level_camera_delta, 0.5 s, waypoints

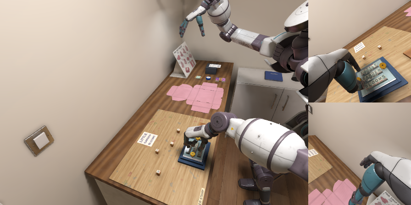R 240 268 1202, 0 100 0, -98 0 18, 119, tips 21 -14 152, 30 130 154, 6 130 155. L 152 686 584, 0 100 0, 91 0 -42, 21, tips 21 -29 153, 22 -88 155, 9 -54 93. Base. Camera 1644, -5 56 83, 100 8 0

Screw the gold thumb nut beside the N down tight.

R499501501500500500500 L539499585500499500499t500500500i500500500m500500500 B500500500
